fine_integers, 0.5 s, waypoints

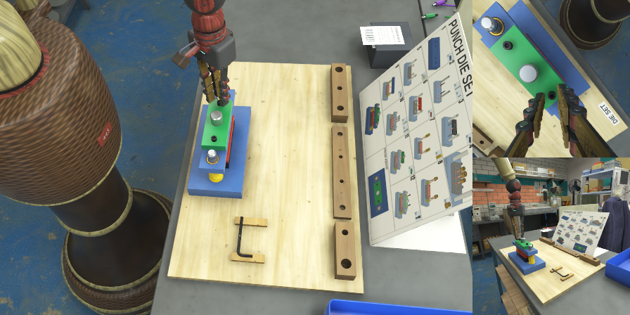R 456 132 1039, 0 0 -100, -89 46 0, 20. Base. Camera 713 -472 1774, -19 51 -84, 96 28 -5
45561,13234,103919,-16302,26820,-52,2020,0,0,0

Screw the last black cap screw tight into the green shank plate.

45538,13347,103378,-28569,12999,-24,2022,-11,1,-1
